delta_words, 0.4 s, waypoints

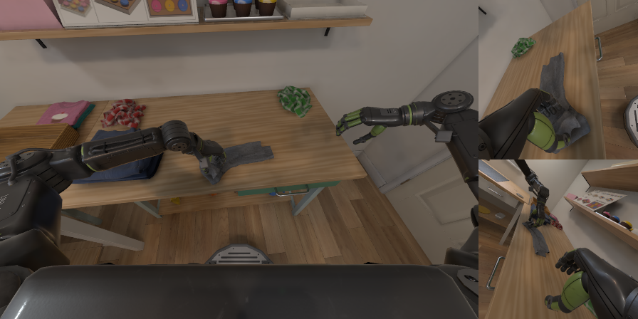R 381 407 388, -33 94 11, -89 -34 30, 58, tips 15 10 125, 21 83 126, 4 83 126, -12 83 122, -28 86 109. L -98 511 331, -11 99 -9, -74 -14 -65, 47, tips 15 -16 124, 21 -78 126, 4 -78 125, -12 -78 122, -27 -80 109. Base. Head 0 54. Camera 1420, 0 81 58, 100 0 0

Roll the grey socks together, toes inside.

R away 1 tipaway 0 open 1t500500500i499499500m500500500r500500500l500500500 L left 2 up 8 tipaway 2 tipright 2 open 9t500506500i500494500m500493500r500493500l500493500 B500499500 E501500
